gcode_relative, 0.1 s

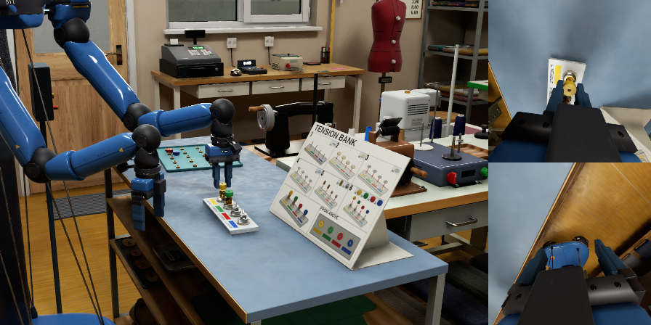R 556 -140 47, 0 0 -100, 0 -100 0, 94. L 652 138 73, 0 0 -100, 77 64 0, 25. Base. Camera 1312 -1420 652, -34 90 -29, 93 36 1

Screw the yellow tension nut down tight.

T2 G91 G1 X0.0 Y0.0 Z0.0 A0.0 B-0.1 C-11.7 S19.4
